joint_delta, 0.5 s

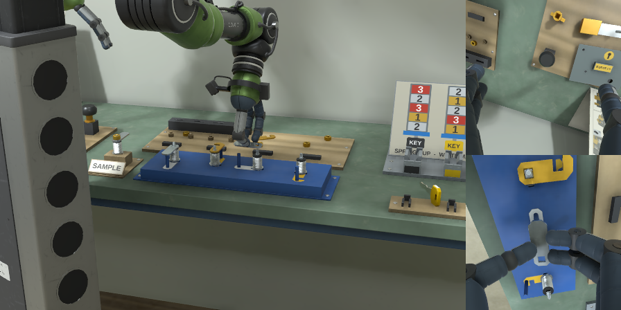R joints -12 -17 96 -6 -113 -11, 289 -182 70, 9 4 -99, 92 38 10, 9, tips 0 -15 129, 12 11 131, -12 11 131. L joints 14 -30 130 -31 -110 -77, 243 296 216, 8 -12 -99, -57 81 -15, 126, tips 0 75 145, 12 -74 147, -12 -74 147. Torso joints 833. Base. Camera -737 -1037 552, 70 62 -35, 65 -76 -1

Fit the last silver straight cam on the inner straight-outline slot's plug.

R492522455493498499491t500506497i500495497m500496498 B500500500
